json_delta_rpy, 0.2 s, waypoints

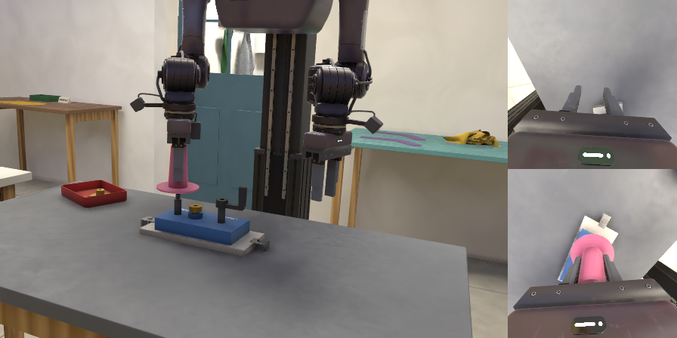R 422 -26 134, 1 0 -100, -82 -57 0, 39. L 372 287 131, 0 -1 -100, 98 -21 0, 42. Base. Camera 1228 546 362, -88 -43 -21, -44 89 5

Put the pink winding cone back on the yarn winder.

{"right": {"position": {"x": -0.9, "y": 1.8, "z": -6.0}, "rotation": {"roll": 0.3, "pitch": 0.0, "yaw": -0.1}, "grip": 0.27}, "left": {"position": {"x": 0.9, "y": -0.2, "z": 1.1}, "rotation": {"roll": 0.4, "pitch": -0.1, "yaw": 0.0}}, "base": {"forward": 0.4, "left": 0.3, "turn_left": 0.0}}
